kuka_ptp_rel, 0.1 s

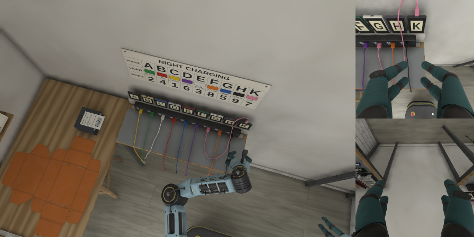R joints 26 76 22 132 -91 109 128, 391 -350 1056, 57 0 -82, 0 100 0, 112, tips 19 -66 131, 19 66 131, -19 66 131, -19 -66 131. L joints 79 25 -54 100 49 -106 145, 571 97 1008, 60 1 -80, 0 -100 -1, 26, tips 18 21 131, 19 -21 131, -19 -21 131, -19 20 131. Torso joints 567. Base. Camera 267 294 2227, 32 10 -94, 28 -96 0

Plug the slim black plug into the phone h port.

R: PTP_REL {A1 -0.23, A2 -0.31, A3 0.16, A4 0.14, A5 -0.24, A6 0.14, A7 -0.03}
L: PTP_REL {A1 -1.37, A2 0.86, A3 0.48, A4 2.43, A5 2.75, A6 -1.86, A7 2.12}
L: GRIP(25.5)
SET_torso({t1 1.0})
